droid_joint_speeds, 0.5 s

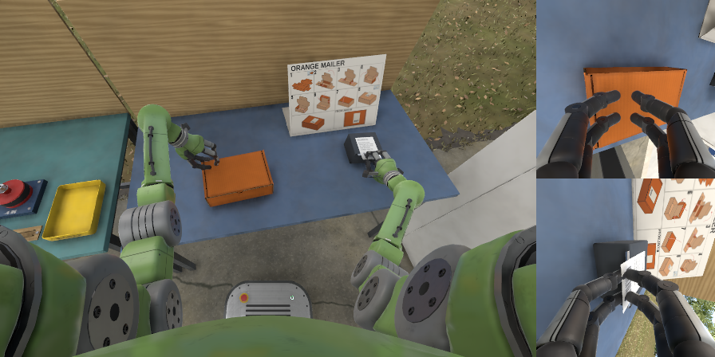R joints 36 4 14 68 69 -52 -54, 623 -415 859, 89 7 -46, 46 3 89, 0, tips 18 -6 146, 18 7 147, -18 7 146, -18 -6 146. L joints 14 0 64 32 65 -118 132, 567 209 915, 10 -41 -91, 21 -88 42, 14, tips 18 15 147, 18 -15 147, -18 -15 147, -18 15 147. Torso joints 770. Base. Head 0 60. Camera 100 0 1600, 50 0 -87, 0 -100 0

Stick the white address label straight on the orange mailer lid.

[0.01, -0.06, 0.07, 0.09, -0.06, -0.07, 0.12, 1.00, 0.000, 0.021, -0.013, 0.000, -0.026, -0.022, 0.000, -0.027, -0.022, 0.000, 0.025, -0.022, 0.00, -0.01, 0.01, 0.01, 0.00, -0.01, 0.00, 0.89, 0.000, 0.000, 0.000, 0.000, 0.000, 0.000, 0.000, 0.000, 0.000, 0.000, 0.000, 0.000, 0.000, 0.000, 0.000, 0.000, 0.00, 0.00]
